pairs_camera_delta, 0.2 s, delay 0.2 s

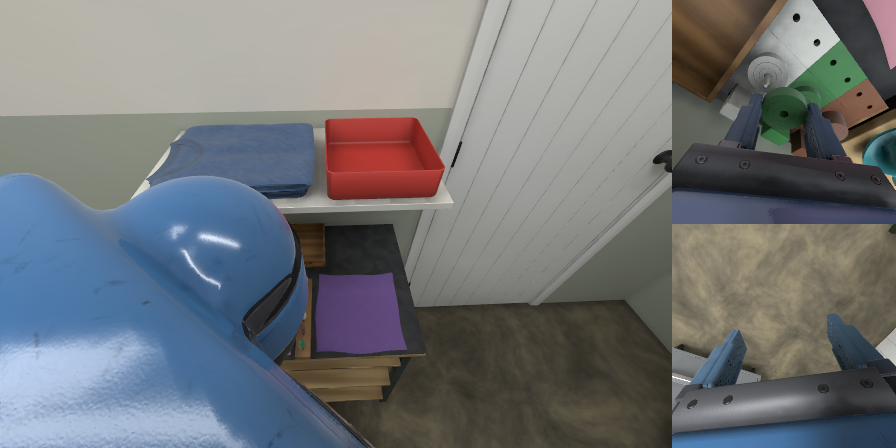R 627 610 500, 0 70 72, -62 -56 55, 94. L -284 37 926, -10 58 81, -81 42 -41, 49. Head 52 46. Camera 776, 0 -70 -72

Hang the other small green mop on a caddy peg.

R: position x=+0 y=+0 z=+0 | L: position x=-38 y=+4 z=+3 rotation rx=+0.0 ry=-1.1 rz=-0.9 grip=-5 | head pan=-0.2 tilt=+0.1
